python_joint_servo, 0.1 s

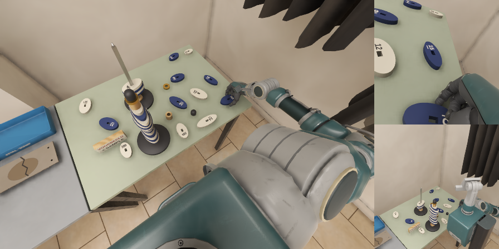R joints -39 52 26 100 61 -38 18, 370 -484 16, 10 23 -97, 92 -39 0, 35, tips 15 12 124, 15 80 125, 7 43 74, -10 40 66, -21 39 59. Torso joints 713. Base. Head -34 63. Camera 102 -41 654, 37 -25 -89, -57 -82 0
arm.servo_j([-0.689, 0.903, 0.451, 1.738, 1.058, -0.655, 0.313])
arm.gripper.move(0.035)
arm.move_thumb(0.015, 0.012, 0.124)
arm.move_index(0.015, 0.080, 0.125)
arm.move_middle(0.007, 0.043, 0.074)
arm.move_ring(-0.010, 0.040, 0.066)
arm.move_little(-0.021, 0.039, 0.059)
torso.move(0.713)
base.move(0.000, 0.000, 0.000)
head.move(-0.601, 1.101)

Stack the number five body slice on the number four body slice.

arm.servo_j([-0.689, 0.902, 0.451, 1.736, 1.059, -0.654, 0.311])
arm.gripper.move(0.029)
arm.move_thumb(0.015, 0.015, 0.124)
arm.move_index(0.015, 0.074, 0.125)
arm.move_middle(0.007, 0.044, 0.074)
arm.move_ring(-0.010, 0.040, 0.065)
arm.move_little(-0.021, 0.040, 0.059)
